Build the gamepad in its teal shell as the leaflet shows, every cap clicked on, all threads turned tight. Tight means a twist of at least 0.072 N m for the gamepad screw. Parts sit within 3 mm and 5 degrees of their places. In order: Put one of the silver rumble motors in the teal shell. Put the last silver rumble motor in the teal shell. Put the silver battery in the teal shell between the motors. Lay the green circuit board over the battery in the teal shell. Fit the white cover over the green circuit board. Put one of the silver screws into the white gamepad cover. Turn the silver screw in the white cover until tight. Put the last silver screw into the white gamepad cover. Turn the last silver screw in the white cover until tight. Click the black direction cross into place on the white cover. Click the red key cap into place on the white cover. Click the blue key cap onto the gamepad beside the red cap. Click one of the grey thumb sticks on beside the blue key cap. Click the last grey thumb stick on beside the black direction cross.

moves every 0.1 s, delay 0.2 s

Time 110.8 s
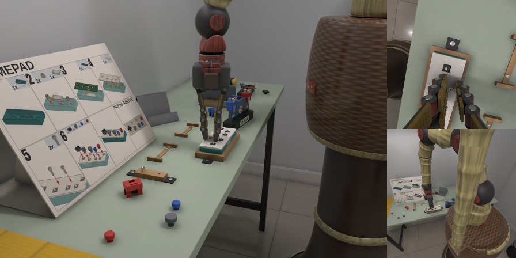C521 R509582464500600500400500503014e542414472

hold
hold
R501500501
R501501501
hold
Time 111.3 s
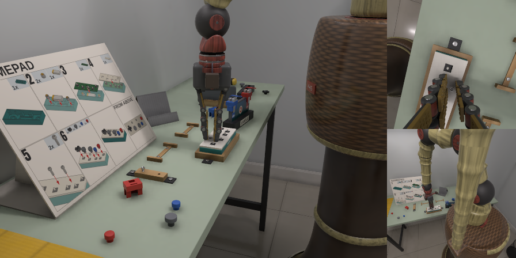C521 R509582464500600500400500503014e542414472

R501500501500500500493
R501500501500500500486
hold
hold
R502500501
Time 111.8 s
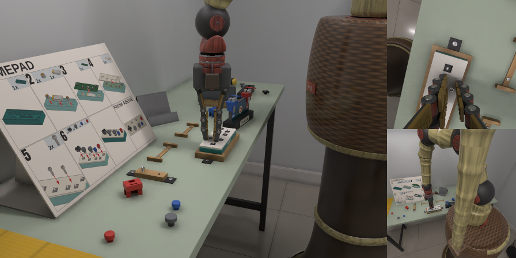C521 R509583464500600500400500503010e542414472

hold
R502500501500504500500
R501500501500522500500
R500500501500541500500
R499500502500551500500
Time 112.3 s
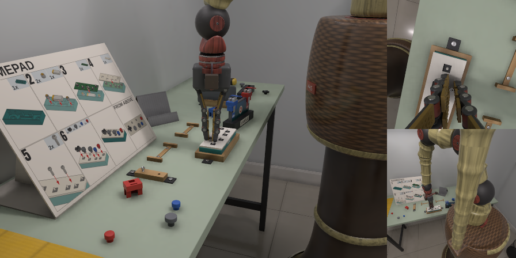C521 R509583464500600500401500515008e542414471

R499500503500553500500
R499500503500554500500
R500500504500554500500
R500500504500554500500
R501500504500554500500
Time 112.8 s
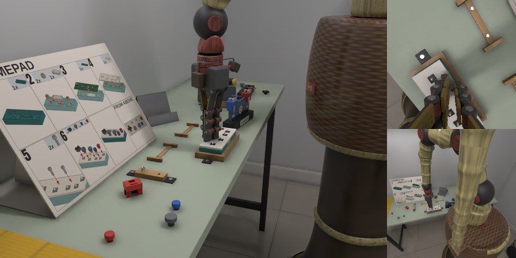C521 R508583465500600500455500589008e541414472

R501500504500554500500
R502500504500554500500
R503500504501554500500
R503500504501550500500
R503500503500532500500
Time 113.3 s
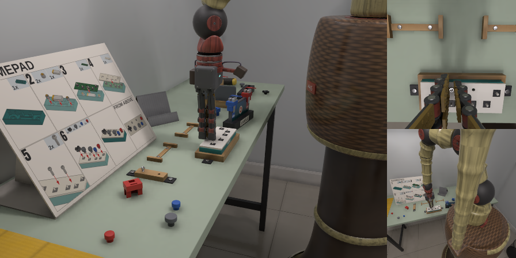C521 R508583466500600500548500588008e541414473

R502500502500513500500
hold
hold
R502500502500521500500
R503500502500543500500
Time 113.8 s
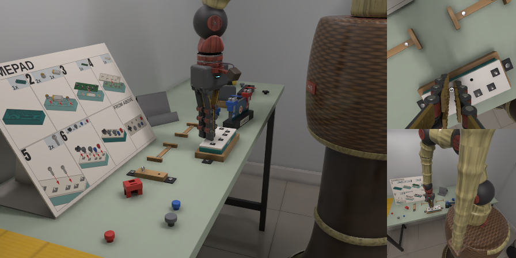C521 R508583467500600500571500571008e541414473

R504500502501552500500
R504500502501553500500
R505500501501553500500
R504500501500550500500
R503500501500532500500
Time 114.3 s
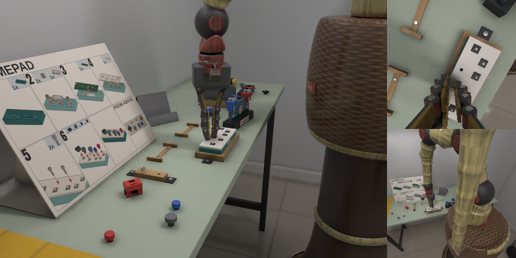C521 R509583467500600501600500492008e541414474

hold
R502500501
R502500501500501500500
hold
hold
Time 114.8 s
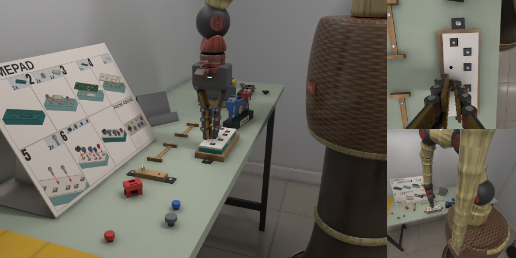C521 R510583467500600500593500464008e542414474

R501499501
R501499501500500500510
R501498501500500500508
hold
hold
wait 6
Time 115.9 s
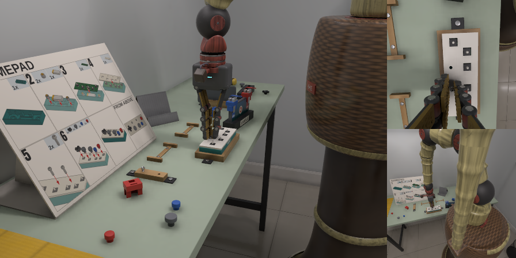C521 R510583467500600500593500464011e542414474

R501498501
R500491501500498500500
R499482499500495500500
R492480493500485500500
R486483486500474500497
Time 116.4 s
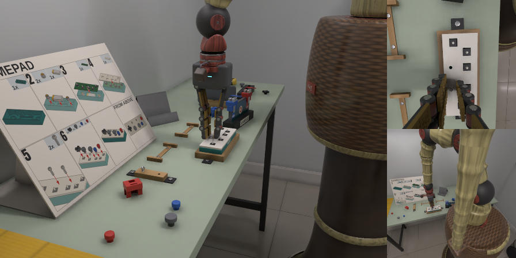C521 R510580467500600500594500466016e543411474

R477487479500464500500
R472491475500458500500
R470494472500456499500
R470496472500455499500
R470496471499455500500
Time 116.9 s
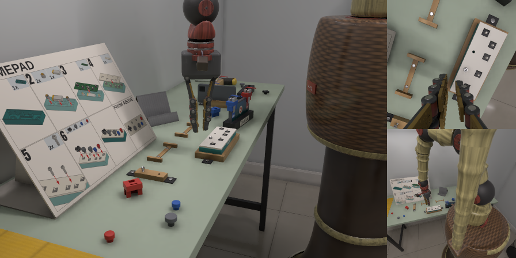C521 R499574457500600501597500523013e542411468

R470497472499455501500
R470498472499455501500
R470499472499454500500
R470499472499454500500
R470500472499456500500
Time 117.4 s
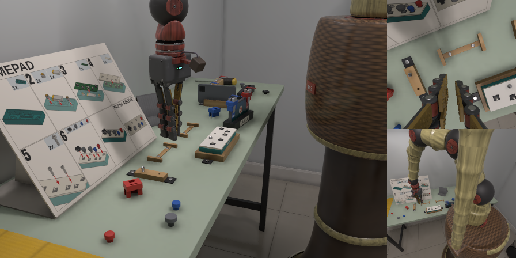C521 R482573442500600501549499587013e537418460

R473502475499460501500
R477504478499464501500
R484506484499470501500
R489507489499478501500
R495508496500488500500
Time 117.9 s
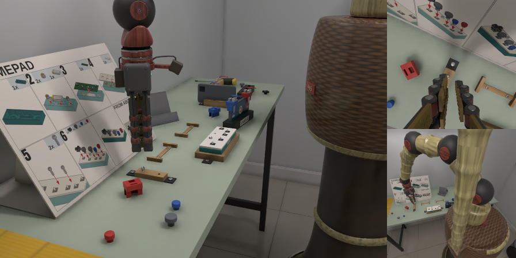C521 R467575428500600500478500597013e532428454

R498506499
R501505501
R502502501499500501500
R502500502
Re502513501
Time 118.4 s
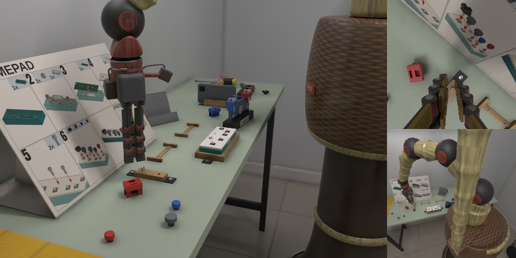C521 R465579426500600500463500593013e531432453

hold
hold
R506506504
R511514507
R510514506
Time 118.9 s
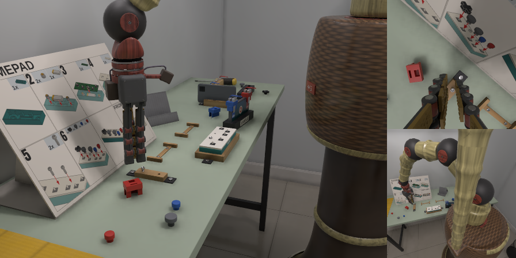C521 R465580426500600500463500593013e532433453

R503507503
R500503501
R501503501
hold
R501500501
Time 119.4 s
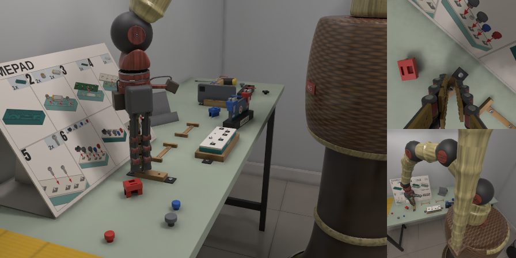C521 R467586428500600500463500593013e531436453

R501499501500500500487
hold
hold
hold
hold
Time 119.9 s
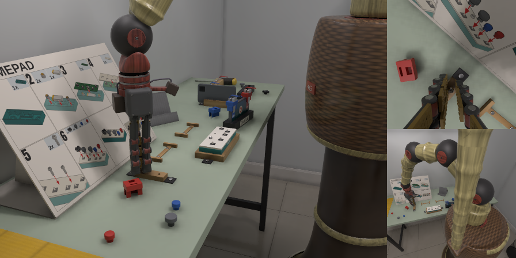C521 R467587428500600500463500593013e531437453

hold
hold
hold
hold
hold
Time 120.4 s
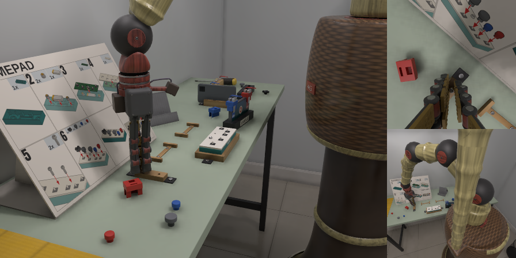C521 R467587428500600500463500593008e531437453

R501489501
R502479502500499500500
R507471508500491500500
R515471516500483500500
R525474526500475500500
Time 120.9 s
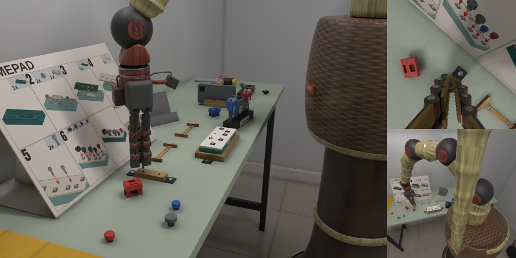C521 R468580429500600500458500591008e533430454

R533479534500470500500
R538485538500467499500
R539489540500467499500
R539493541501466499500
R540495541501466499500
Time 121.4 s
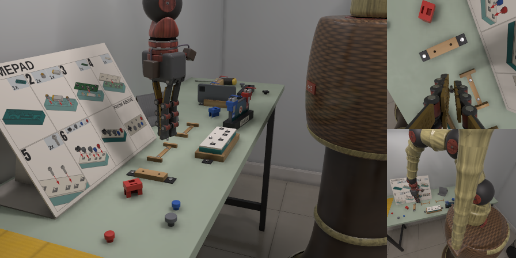C521 R485571446499600499418500557008e541413464

R540498541501466499500
R539500540500467500500
R536503537500470500500
R531507531500473500500
R523511523501478499500
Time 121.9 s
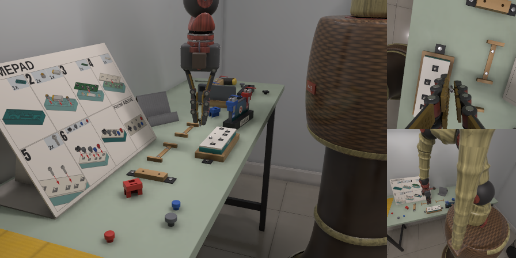C521 R506571466499600499400499500008e547405475

R515512516501484500500
R508511508500491500500
R503508503500497500500
R501504501
R501502501
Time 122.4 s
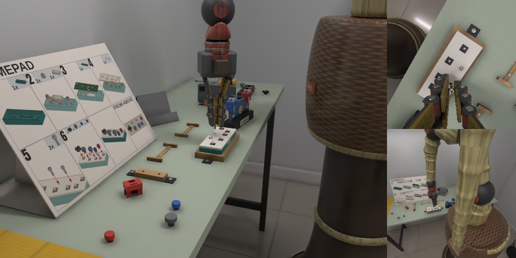C521 R513577473500600499403500476008e546409479

hold
hold
hold
R502500502
R502502502
R501502502
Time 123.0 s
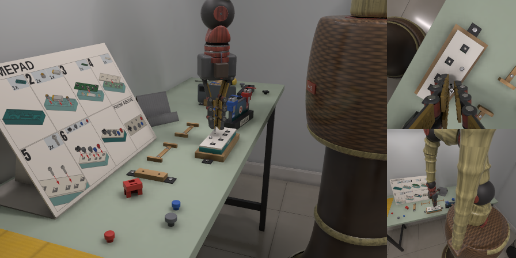C521 R513578473500600500403500476008e546410478

R500501501
R501501501
R501502501
hold
hold
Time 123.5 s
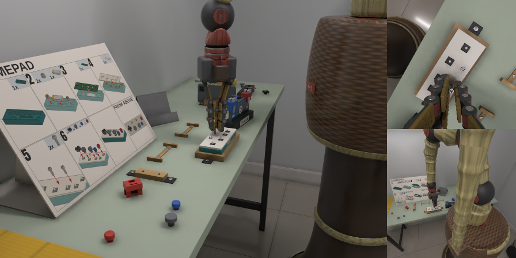C521 R513580473500600500403500476008e545411479

hold
R501501500
R501504500
R501504501
R501503501
R501502501
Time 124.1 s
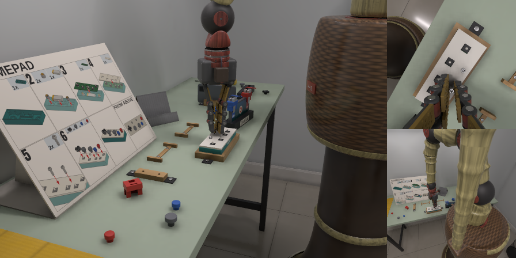C521 R513582473500600500403500476008e544413478

hold
R501503501
R501503501500504500500
R501503501500523500500
R500503501500545500500
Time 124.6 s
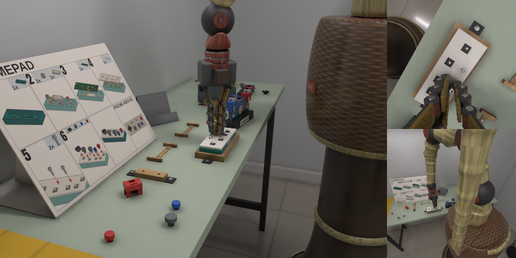C521 R513582473500600500403500476008e544413478

R498501502500556500500
R499499503500558500500
R499499503500558500500
R500499504500558500500
R500499504500558500500
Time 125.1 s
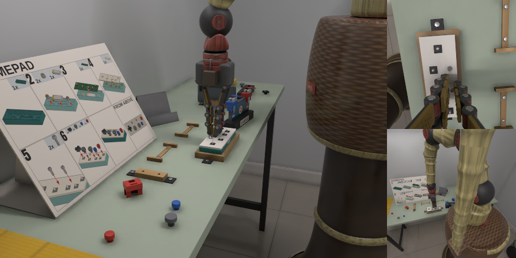C521 R512583473500600500418500557008e543414478

R501499504500559500500
R502499504500559500500
R502499504500558500500
R502499504500558500500
R503499504501558500500
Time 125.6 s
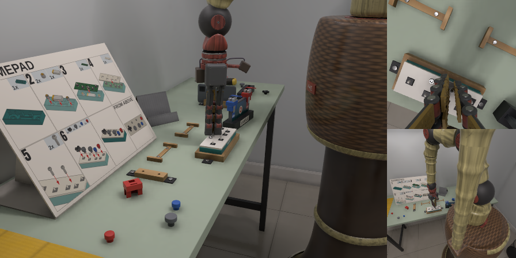C521 R511583475499600500510500599008e542414479

R503499504501558500500
R504499503500558500500
R504499502500558500500
R504499502501558500500
R504499501501559500500
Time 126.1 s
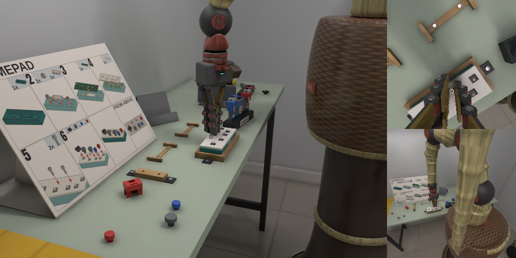C521 R512583476500600500592500540008e543413480

R504499500500559499500
R504499500500558499500
R504499499500558499500
R503499499501558500500
R503499498500554500510
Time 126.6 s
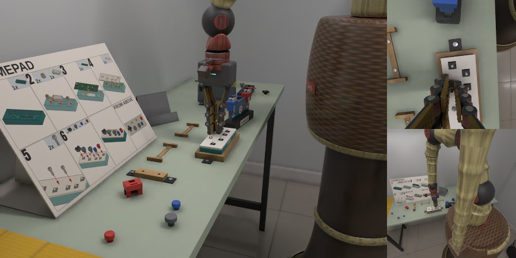C521 R514583476500600500580500440008e543413480

R502499499500535500505
R501499501500514500500
R501499501
hold
hold
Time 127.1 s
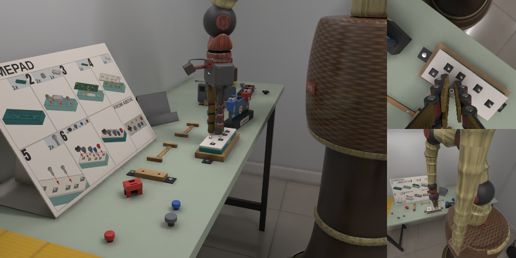C521 R514583475500600500528500404010e543413479

R501499501500496499500
R500497502500476499500
R500496503500455500500
R499496503499444500500
R499496503499442500500
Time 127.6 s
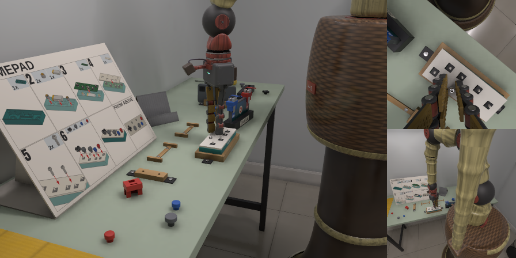C521 R514582475501600500549500413013e543413479

R498497503500442500500
R498498502500442500500
R497499501499441500500
R497499500499442500500
R498498500500442500500
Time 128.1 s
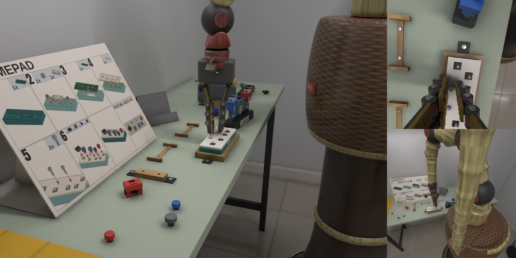C521 R513582476500600501600500500013e543412480

R499498499500442500500
R499498499499442500500
R499499498499442500500
R499498498500442500500
R500498498500442500500
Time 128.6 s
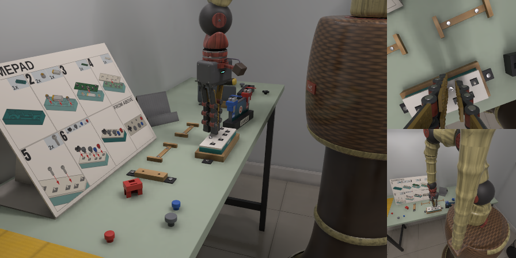C521 R512582475500600500548500587013e542412479

R501498498499442500500
R502499498499442500500
R503499498500441500500
R503498498500441500500
R504498499499442500500
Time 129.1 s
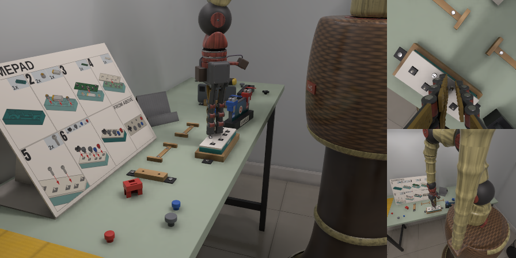C521 R511582474500600500447500585013e542412478

R504499500499442500500
R504500501500442500500
R503500501500446501500
R502500501499465500500
hold
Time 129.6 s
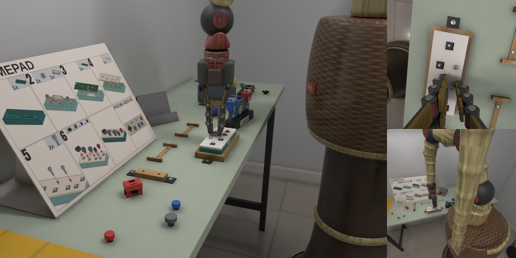C521 R513582473500600500400500496013e543412478

hold
Re511505500
R501498501500500501500
R502498501
hold
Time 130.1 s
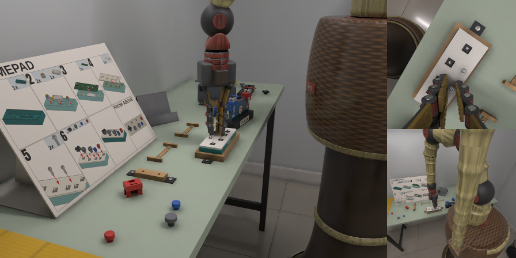C521 R513582473500600499403500475013e544413478

hold
hold
R501499501500500500495
hold
hold
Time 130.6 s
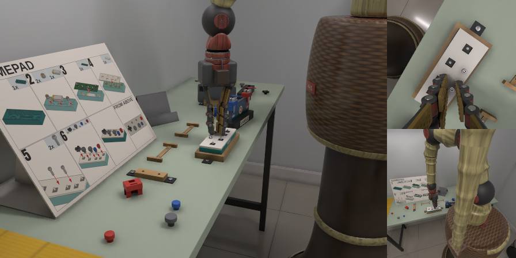C521 R513582473500600499403500475013e544413478

hold
hold
R501499501500500500497
R501499501500504500500
R500499500500524500500
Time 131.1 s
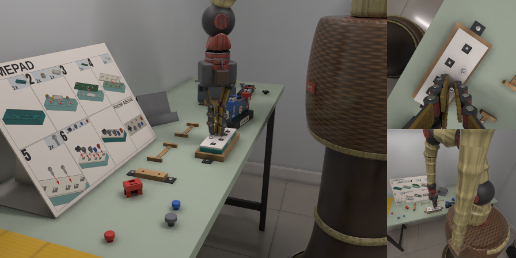C521 R513582473500600500403500475009e544413478

R499499501500545500500
R498499501500556500500
R498499502500558500500
R499499502500558500500
R499499503500558500500
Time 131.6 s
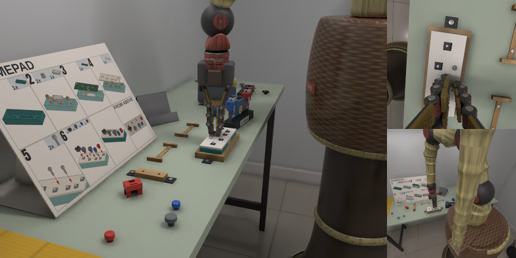C521 R512582473500600500408500539008e543413478

R499499504500558500500
R500499504500558500500
R501499504500558500500
R501499504500558500500
R502499504501558500500
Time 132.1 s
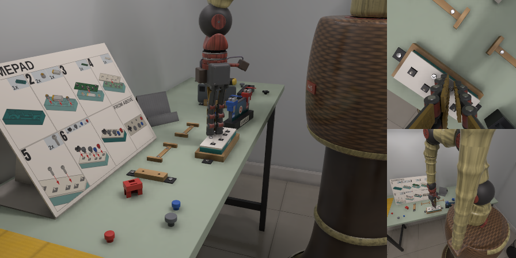C521 R511582474500600500488500599008e543413479

R502499504501558500500
R503499503500558500500
R503499503500559500500
R504499503500559500500
R504499502501558500500
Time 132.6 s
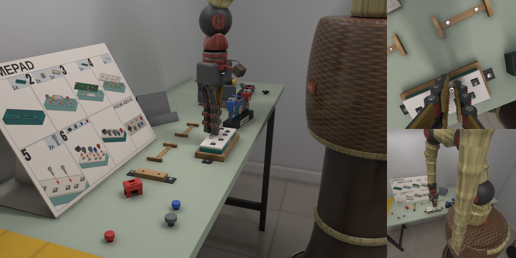C521 R512582476500600500581500559008e543413480

R504499501501558500500
R504499501500558500500
R504499500500558500500
R504499500500558500500
R504499499500558500500
